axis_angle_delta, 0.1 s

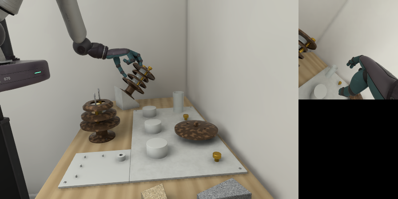R 416 375 1074, 46 28 -84, 70 47 54, 74, tips 15 1 125, 23 90 126, 6 89 126, -10 40 66, -21 39 60. Base. Camera 771 -494 1197, -29 91 -28, 95 29 -5

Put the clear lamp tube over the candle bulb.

position: 5.0 3.2 -2.6; rotation: -0.40 0.57 0.72 10.4; gripper: 7.6; thumb: 0.0 0.0 0.0; index: 0.0 0.2 0.0; middle: 0.0 0.3 -0.1; ring: 0.0 0.0 0.0; little: 0.0 0.0 0.0
base: 0.0 0.0 0.0
